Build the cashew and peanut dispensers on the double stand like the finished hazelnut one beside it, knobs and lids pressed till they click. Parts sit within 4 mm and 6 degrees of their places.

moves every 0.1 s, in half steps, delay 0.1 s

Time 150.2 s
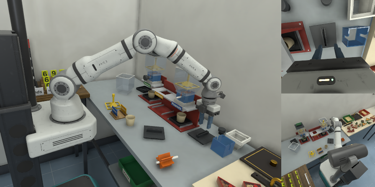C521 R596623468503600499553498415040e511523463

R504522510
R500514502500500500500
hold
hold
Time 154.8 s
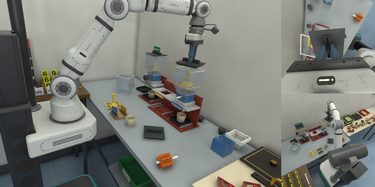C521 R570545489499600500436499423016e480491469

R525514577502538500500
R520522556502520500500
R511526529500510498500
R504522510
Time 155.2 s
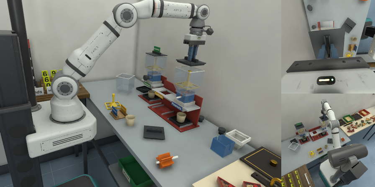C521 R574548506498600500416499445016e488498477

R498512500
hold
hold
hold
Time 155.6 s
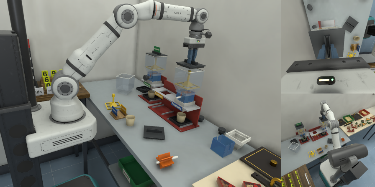C521 R575551507499600500415499447016e488498478

R502508500
R502516500
R502520500
R500518500
R498516498
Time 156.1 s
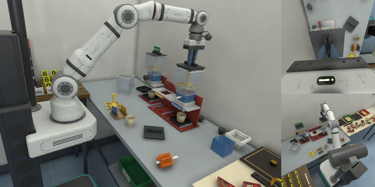C521 R575554507499600500415499447016e488499478

R500512500
R500506500
hold
hold
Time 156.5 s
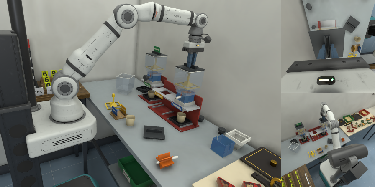C521 R575556507499600500415499447016e488499478

R500514500
R500522500
R500532500500500500500
R500540500
R502544500
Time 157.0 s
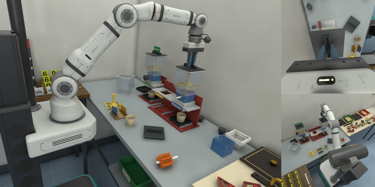C521 R575557507500600500415500447016e487498477

R502546500
hold
R500544500
R500532500
R500520500
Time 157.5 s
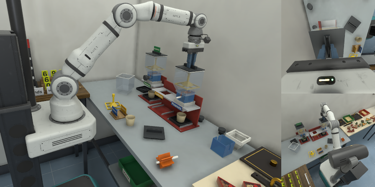C521 R575557507501600501415501447016e487498477

R500510500
R500502498
R500500498
hold
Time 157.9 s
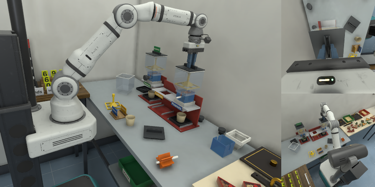C521 R575557507500600500415500447016e487498477

hold
R498500500500500502516
hold
hold
hold
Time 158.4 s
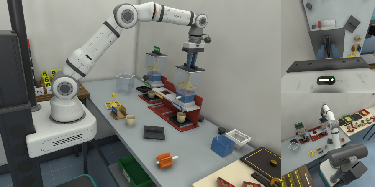C521 R575557507499600501415500447026e488498477

hold
hold
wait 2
R500484500
R500468498
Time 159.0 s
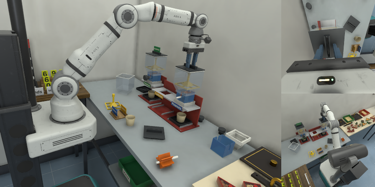C521 R575557507499600500415499447032e488499477

R502456488
R508456472500502500532
R524474447502510502500
R541500430507522503500
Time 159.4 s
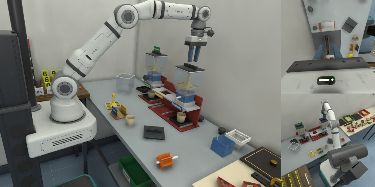C521 R576548503499600501415499448032e488499476

R561528427511538504500
R573548439513552506500
R582564458515558506500
R587572473517560503500
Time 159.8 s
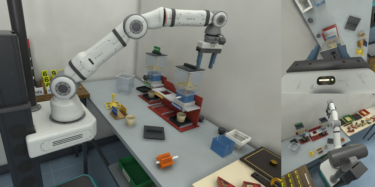C521 R590555489497599510403499477064e499508469

R586576483518560499500
R585582490518560497500
R580586495517562495500
R575592498517562493500
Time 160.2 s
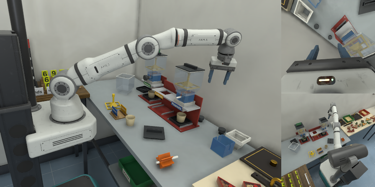C521 R609572486504597523403499523064e514527465

R567596499517560491500
R561600500514560489500
R553606499514562487500
R543606501512560486500
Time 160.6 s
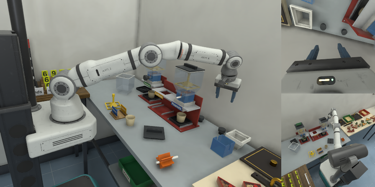C521 R623594485521594528423499564064e518535463

R530604499510554486500
R522602500506544487500
R512586500505530491500
R504568501501516496500
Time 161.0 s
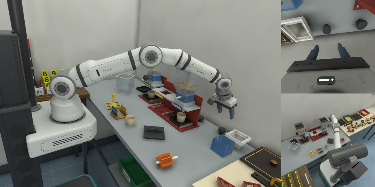C521 R629616485539589523452499587064e518536464

R502546500500506498500
R500528502500502498500
R498514500
hold
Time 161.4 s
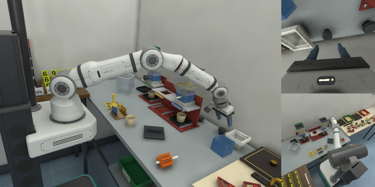C521 R630626485541589521456499590064e519539465

hold
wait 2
R500510500
R500522500
R500538500
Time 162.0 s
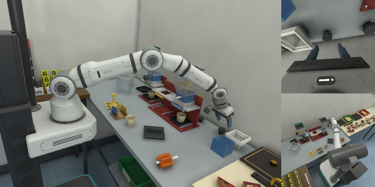C521 R630627485541589521456499590064e520540465

R502546500
R500548500
R500540500
R500526500
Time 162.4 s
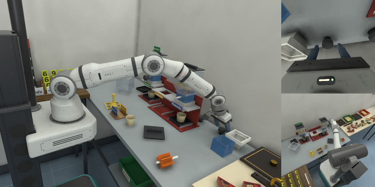C521 R630637485541589521456499590064e521545465

R500516500
hold
hold
R500500500500500500460
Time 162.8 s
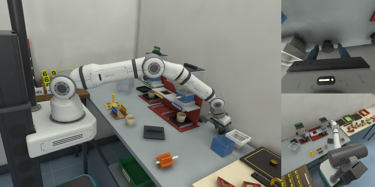C521 R630640485541589521456499590064e522548465

R500500500500500500460
R500500500500500500460
R500498500500500500460
R500498500500500500460
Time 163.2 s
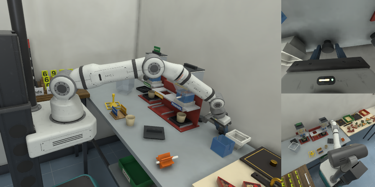C521 R630640485541589521456499590044e522548465

R500500500500500500460
hold
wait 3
R498478498
R498456498500500498500
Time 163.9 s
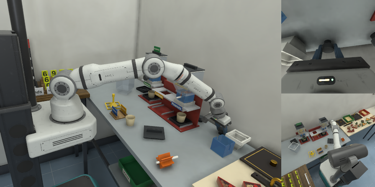C521 R630640485541589521456499590038e522548465

R498430498501500496500
R498416500501500494500
R498398498501500492500
R491386497500498490500
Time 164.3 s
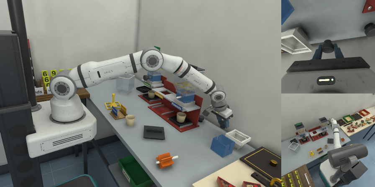C521 R630627485544587521456500590038e519538465

R487380492496494487500
R482378491487488482500
R478384490473474474500
R473394486460462468500
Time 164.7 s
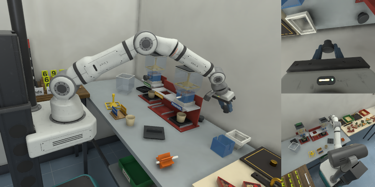C521 R627601483552583520452509587038e510520464

R469408483454458467500
R465418484450456468500
R459428483448456468500
R452434482448458470500
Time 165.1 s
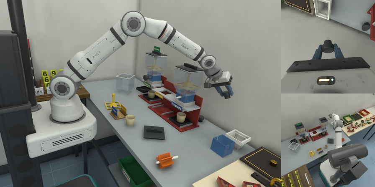C521 R620581480566574513436548560038e496503464

R444444479447458474500
R436454478445458477500
R427468478443458477500
R421480479442458479500
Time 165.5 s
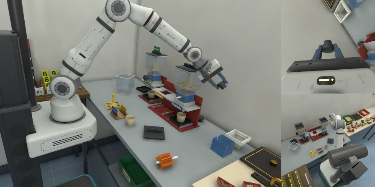C521 R608569476577563509437576513038e480490462

R418494481442458481500
R416508484442458483500
R417520488442458483500
R418528494443456485500
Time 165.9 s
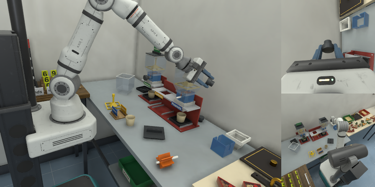C521 R590567472584554509454579460038e465482460

R419536500443456485500
R422544507445454485500
R426550517445452485500
R429556524447452485500
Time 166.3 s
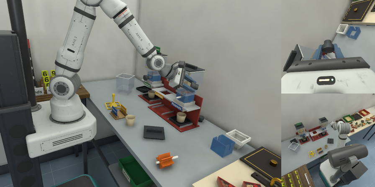C521 R572574472586549516483556419038e457479458

R433560534449450484500
R440566543453446484500
R448572555459446485500
R458574564465450486500
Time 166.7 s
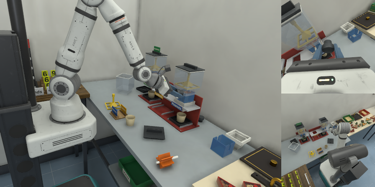C521 R558587479583547530523521405038e460480458

R478562564478462490500
R501546555489474496500
R515524538496486499500
R518508521500494498500
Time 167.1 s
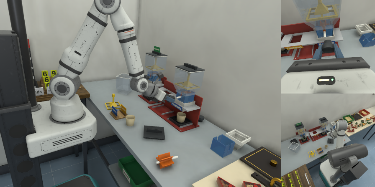C521 R553600492575548545551501414038e473486461

R510500509
hold
hold
hold
hold
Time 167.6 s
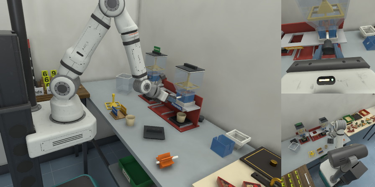C521 R555601495574547547553501415038e476488462

R509498503
R515498508
R518500511
R516500511
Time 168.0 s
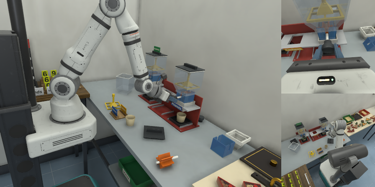C521 R557601496574548547553501415038e476488463

R518498511
R518500511
R516500511
R513500508
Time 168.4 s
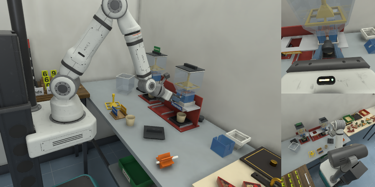C521 R561601498574548547553501415038e478489464

hold
hold
R511500506
R518498511
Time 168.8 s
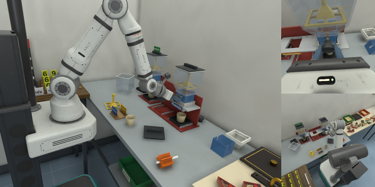C521 R562601499574548547553501415038e479490465

R525498514
R529498517
R534498519
R534498521
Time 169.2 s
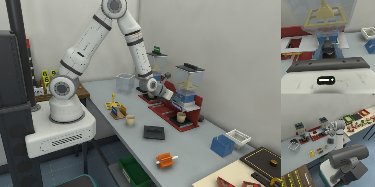C521 R562601499574549547553501415038e479490465

R534498521501500496500
R532498519
R525498514
R516498510
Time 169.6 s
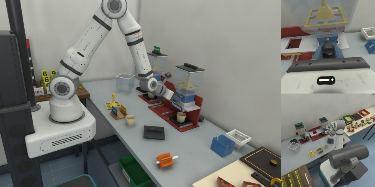C521 R562601499574549546553501415038e479490465

R511500504
R506500501
R504498501
hold
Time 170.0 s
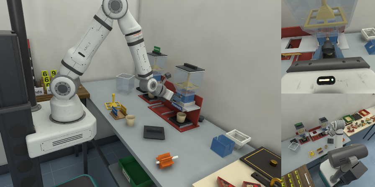C521 R562601499574548547553501415038e479490465

hold
R502500502
R500500500500500498517
hold
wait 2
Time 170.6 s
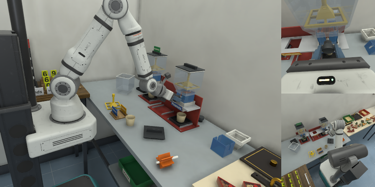C521 R562601499574548547553500415046e479490465

hold
hold
R484494490
R468490481
